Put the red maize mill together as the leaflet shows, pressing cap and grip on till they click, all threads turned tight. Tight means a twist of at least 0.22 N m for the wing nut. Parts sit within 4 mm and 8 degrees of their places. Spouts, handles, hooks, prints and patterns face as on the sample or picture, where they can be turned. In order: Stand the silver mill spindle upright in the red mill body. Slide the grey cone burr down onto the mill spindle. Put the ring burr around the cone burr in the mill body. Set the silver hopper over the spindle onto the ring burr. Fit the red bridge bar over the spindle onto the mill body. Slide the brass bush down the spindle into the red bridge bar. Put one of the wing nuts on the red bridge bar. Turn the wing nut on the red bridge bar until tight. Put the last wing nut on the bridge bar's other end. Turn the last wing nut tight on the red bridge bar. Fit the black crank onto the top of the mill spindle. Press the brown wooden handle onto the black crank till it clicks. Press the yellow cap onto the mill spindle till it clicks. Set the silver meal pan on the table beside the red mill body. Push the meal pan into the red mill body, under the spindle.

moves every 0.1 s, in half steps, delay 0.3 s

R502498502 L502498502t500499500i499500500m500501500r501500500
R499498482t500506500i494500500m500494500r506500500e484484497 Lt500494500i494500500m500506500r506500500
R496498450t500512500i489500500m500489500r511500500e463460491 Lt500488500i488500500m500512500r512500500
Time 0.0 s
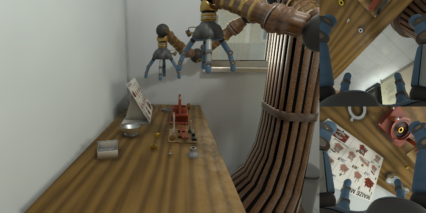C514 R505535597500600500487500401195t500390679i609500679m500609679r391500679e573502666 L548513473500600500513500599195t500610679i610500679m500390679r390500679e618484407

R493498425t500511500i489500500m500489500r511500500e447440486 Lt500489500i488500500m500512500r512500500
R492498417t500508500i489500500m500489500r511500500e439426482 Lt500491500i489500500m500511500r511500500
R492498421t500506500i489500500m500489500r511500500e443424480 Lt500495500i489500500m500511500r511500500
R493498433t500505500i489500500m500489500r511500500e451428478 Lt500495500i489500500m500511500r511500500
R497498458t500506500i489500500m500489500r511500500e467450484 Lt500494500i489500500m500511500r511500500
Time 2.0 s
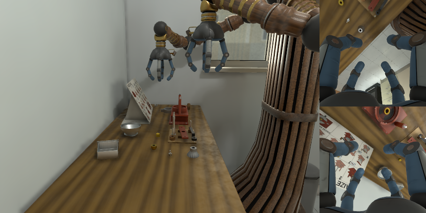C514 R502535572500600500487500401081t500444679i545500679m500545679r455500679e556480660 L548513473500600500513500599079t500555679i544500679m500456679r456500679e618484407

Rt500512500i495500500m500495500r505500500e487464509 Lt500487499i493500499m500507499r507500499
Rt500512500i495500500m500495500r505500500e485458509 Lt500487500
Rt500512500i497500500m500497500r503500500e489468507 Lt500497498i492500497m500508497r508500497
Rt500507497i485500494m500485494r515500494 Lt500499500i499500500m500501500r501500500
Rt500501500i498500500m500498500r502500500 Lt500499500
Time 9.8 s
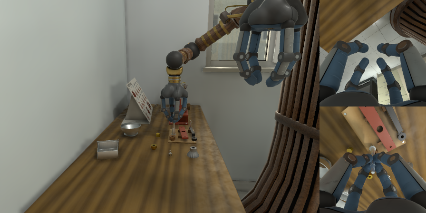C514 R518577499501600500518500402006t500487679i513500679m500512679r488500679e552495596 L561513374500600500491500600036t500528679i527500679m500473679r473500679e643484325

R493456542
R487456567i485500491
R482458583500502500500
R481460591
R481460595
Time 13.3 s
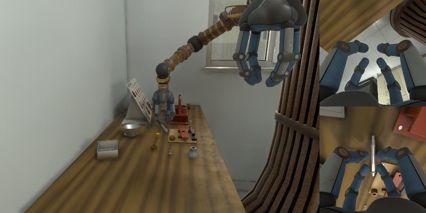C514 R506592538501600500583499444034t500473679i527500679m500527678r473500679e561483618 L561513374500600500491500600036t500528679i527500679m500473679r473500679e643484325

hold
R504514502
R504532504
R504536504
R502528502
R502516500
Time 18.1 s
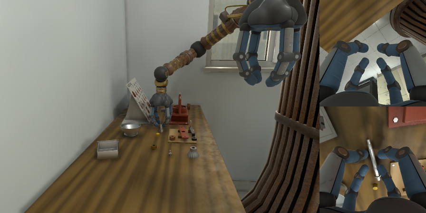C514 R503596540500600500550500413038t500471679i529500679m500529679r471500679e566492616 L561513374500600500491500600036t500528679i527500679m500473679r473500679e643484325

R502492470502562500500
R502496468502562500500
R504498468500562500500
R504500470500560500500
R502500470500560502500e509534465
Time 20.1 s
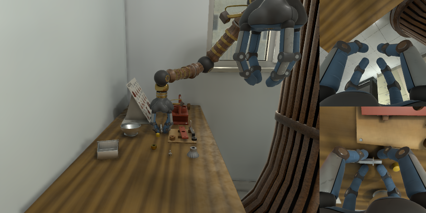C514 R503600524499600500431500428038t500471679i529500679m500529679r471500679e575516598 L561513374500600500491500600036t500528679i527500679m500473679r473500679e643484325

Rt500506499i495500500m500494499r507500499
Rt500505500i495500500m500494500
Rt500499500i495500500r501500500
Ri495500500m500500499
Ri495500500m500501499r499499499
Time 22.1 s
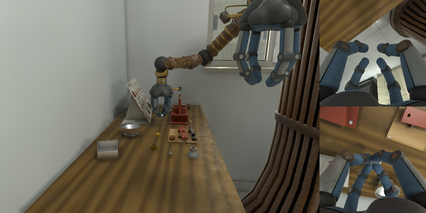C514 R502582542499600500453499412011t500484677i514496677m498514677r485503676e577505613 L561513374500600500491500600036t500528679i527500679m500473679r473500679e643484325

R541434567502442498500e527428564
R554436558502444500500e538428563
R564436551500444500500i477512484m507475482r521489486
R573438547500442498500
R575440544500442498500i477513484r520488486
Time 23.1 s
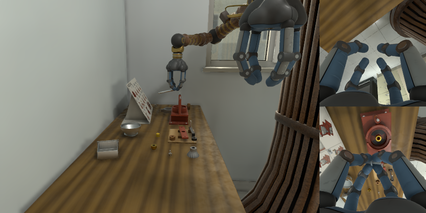C514 R529552576499600500559500420011t500484677i514496677m498514677r485502676e604467649 L561513374500600500491500600036t500528679i527500679m500473679r473500679e643484325

R500566498500500500500
R502550500
R504536500i478516485m509474482r519485487
R504520500
Ri478517485m510474482
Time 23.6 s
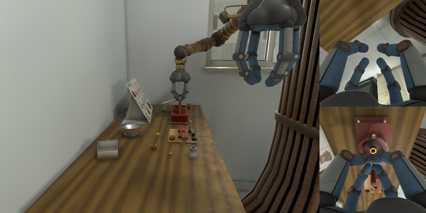C514 R532569578500600500565499424011t500484677i514496677m498514677r485502676e606473647 L561513374500600500491500600036t500528679i527500679m500473679r473500679e643484325

hold
Rr518484488
hold
hold
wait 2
R500498498t501516489m511474481
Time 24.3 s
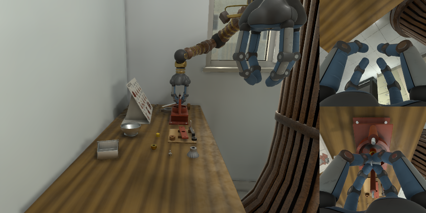C514 R532573578500600500564500424011t500484677i514497677m498514677r485501676e607476646 L561513374500600500491500600036t500528679i527500679m500473679r473500679e643484325

hold
R502498500
hold
R502498500500498500500
R502504498500490498500m512473481r517484489
R504510496500484496500
R504512496498480494500
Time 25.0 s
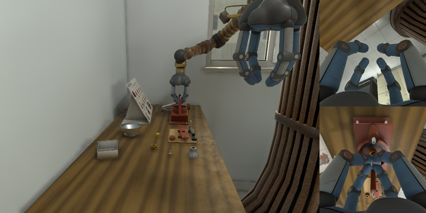C514 R532573578500600500565500424010t500484676i514497677m498514677r485501676e607476646 L561513374500600500491500600036t500528679i527500679m500473679r473500679e643484325

R504510496499480492500
R504510496499480492500
R504514496499480492500
R504520496498488494500t501515491i475515482m513472479
R504522496i474514481
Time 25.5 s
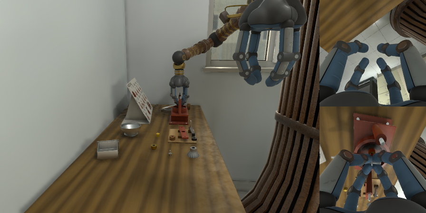C514 R533575577505600500576496435010t500485676i514498677m498515677r485502676e602474646 L561513374500600500491500600036t500528679i527500679m500473679r473500679e643484325

R504520498i480513485
R504522500
R502522500t501513493i479513484
R502520498
Rt500511494i478499484m503475483r523498486
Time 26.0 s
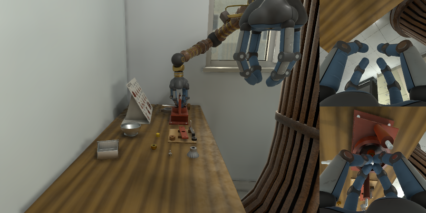C514 R533579577507600499580494441008t500487674i513501677m497514677r485501676e599474645 L562513374500600500491500600036t500528679i527500679m500473679r473500679e643484325

hold
hold
R502508500500498498500
R502500500502500502500
R502496502500508502500
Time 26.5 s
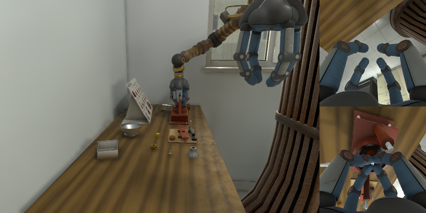C514 R533579577507600499580494440007t500488673i513500676m496514677r485503676e600475645 L562513374500600500491500600036t500528679i527500679m500473679r473500679e643484325

R502496506500516500500
R501498508500520498500
R499500508500520498500i479503485
R500502506501514492500
R498504504499506484500
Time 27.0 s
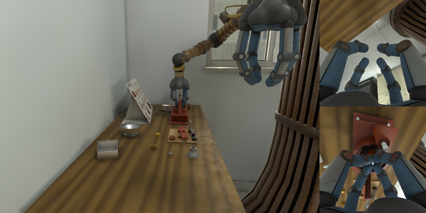C514 R533578578505600499574495433006t500488674i513497676m498513677r486503676e602475645 L561513374500600500491500600036t500528679i527500679m500473679r473500679e643484325

R496504500497500480500t500512493i479505485m501477483
R498502498499500482500
R500500498499500486500
R502500498499500490500m501477484r522495485
hold
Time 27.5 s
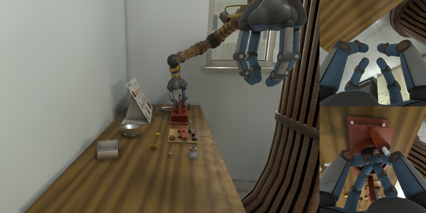C514 R532579579518598498569486429006t500487674i513498676m498513677r486503676e596476643 L561513374500600500491500600036t500528679i527500679m500473679r473500679e643484325

hold
Ri479506485m500477484
hold
R502502500500498498500t500509495i484504490m500482489r517496490
Rt500503499i494502497m500494497r506498497
R504500500t500499500i501500500m500501500r499500500
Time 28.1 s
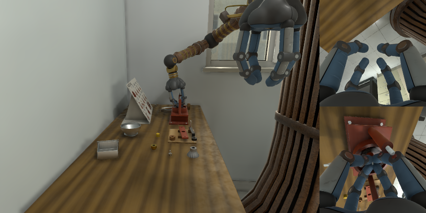C514 R532579579522597497568483429006t500488674i512498676m497514677r486503676e593476642 L561513374500600500491500600036t500528679i527500679m500473679r473500679e643484325

R504498498t500498500i501500500r499500500
R500496500t500498500i502499500m500502500r499500500
R492486499500500494500t500498500i503499500m500502500r498500500
R482476501501500488500t500493501i509500501m501508500r494499500
R462474499501500482500t500491502i511501502m502510501r492498501
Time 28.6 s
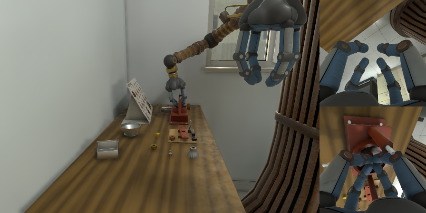C514 R532579578523597498568482429010t500485675i513499676m497515677r483503677e593476642 L561513374500600500491500600036t500528679i527500679m500473679r473500679e643484325

R442476498502500476500t500491503i510501502m502509501r492498502
R432476497502500472500i506501502m501506501r494498502
R432480497502500472500t500496502i504501501m501503501
R446496498502500476500r498499501
R466512500501500482500e436504447
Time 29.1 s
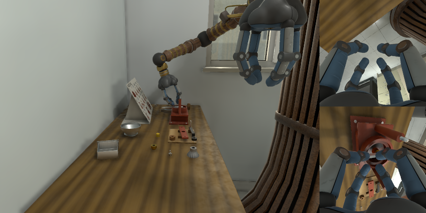C514 R522573578538592498565472429030t500475677i525499678m499525678r475502678e580474637 L561513374500600500491500600036t500528679i527500679m500473679r473500679e643484325

R486520499503500488500
R498520502502500494500
R504514502500500498500
R502504500
hold
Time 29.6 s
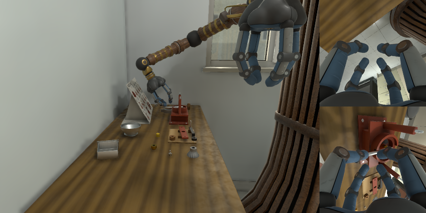C514 R512574578555583499558461428035t500473679i528500679m500527679r473500679e560474623 L561513374500600500491500600036t500528679i527500679m500473679r473500679e643484325

hold
R502514504500502500500
R499530508
R502532504500502500500
R502522502
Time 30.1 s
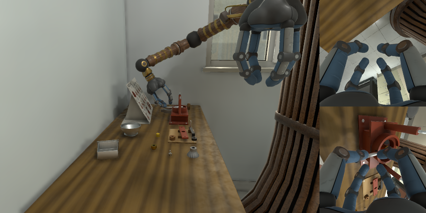C514 R512576578555583499558461428035t500473679i528500679m500527679r473500679e559476621 L561513374500600500491500600036t500528679i527500679m500473679r473500679e643484325

R502512500
hold
hold
hold
R502498502t500505500i495500500m500495500r505500500
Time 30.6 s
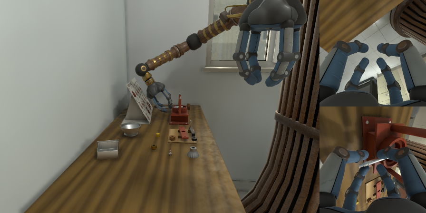C514 R512582578556583498556461427035t500473679i528500679m500527679r473500679e559479619 L561513374500600500491500600036t500528679i527500679m500473679r473500679e643484325

hold
Rt500505500m500494500r505500500
Rt500505500i495500500m500494500r506500500
Rt500505500i495500500m500494500r505500500
Rt500505500i495500500m500494500r506500500
Rt500505500i495500500m500494500r506500500
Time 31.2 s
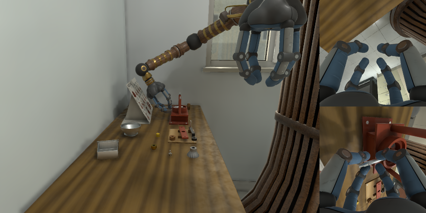C514 R512582579556583498556461427024t500478679i523500679m500522679r477500679e559479619 L561513374500600500491500600036t500528679i527500679m500473679r473500679e643484325

Rt500500499i495500500m500499499r506500500
Ri494500500r501500499
Rt500505497i495500497m500492496r507499496
Rt500512495i487501492m501483492r515499491
Rt500514494i484501489m501480490r519499489
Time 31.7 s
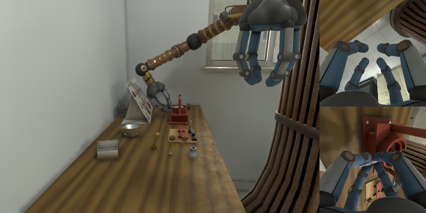C514 R512582579556583498556461427016t500482679i517500680m500517680r484501681e559479619 L561513374500600500491500600036t500528679i527500679m500473679r473500679e643484325

Rr519499489
Rr519498489
R502492500500500502500t500513493m502480489r520498488
R502482500502500506500t500515492i484503490m502478487r522498486
R504468500501500512500t500516490i482503488m502476485r524498484
R508458499499500516500i482504489e525470538
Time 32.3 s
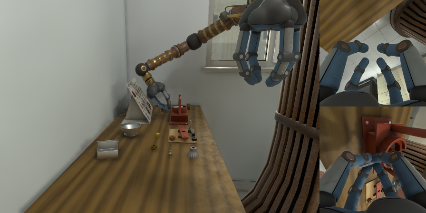C514 R512582579556583498556461427011t500484679i514498677m499515679r485501679e559479619 L561513374500600500491500600036t500528679i527500679m500473679r473500679e643484325

R514450499500500522500t500515491r524496485
R518442501500500526500r523495486
R526436500500500528500
R532436500500500530500i482506489m501476485r522494486
R538442499500500532500
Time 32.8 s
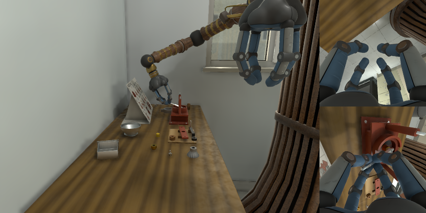C514 R513572578542591500562471427008t500486678i513497677m499514679r487503678e566473628 L561513374500600500491500600036t500528679i527500679m500473679r473500679e643484325

R544448499500500532500e579472548
R548456499502500530500i483507489m501478485r521493487
R550466498500500530500
R546476497498500522500
R540484499499500510500
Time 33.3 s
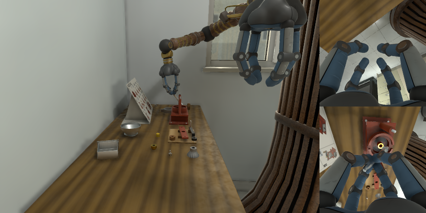C514 R522556578513599501568492427007t500486678i513498677m500513679r488502678e587465644 L561513374500600500491500600036t500528679i527500679m500473679r473500679e643484325

R530492498i483508490r521493487
R520496497
R512498501
Ri483509489r521492487
hold
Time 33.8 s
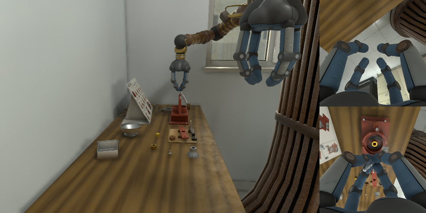C514 R531552578499600500568501427007t500486678i513498677m500513678r487502678e604463650 L561513374500600500491500600036t500528679i527500679m500473679r473500679e643484325

hold
hold
Rt499512493i486510491m501480488r519491488
Rt499511494i488510492m501482489r517490490
Rt499510494i489510493m501484490r515490490
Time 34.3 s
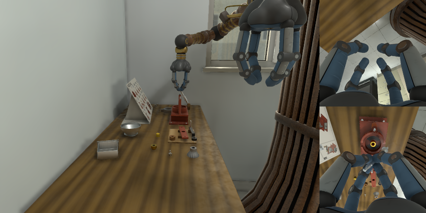C514 R532552578500600500568501427007t500486678i513498677m499513678r487502678e605462650 L561513374500600500491500600036t500528679i527500679m500473679r473500679e643484325

Rt499509495i490509494m502484491r514491491
Rt499508496i491501495m504486492r511500494
Rt499508496i495493498m505487492r511507494
R502498500500502500500t499508496i497491499m505488493
R502504500500510500500t499508496i496491499
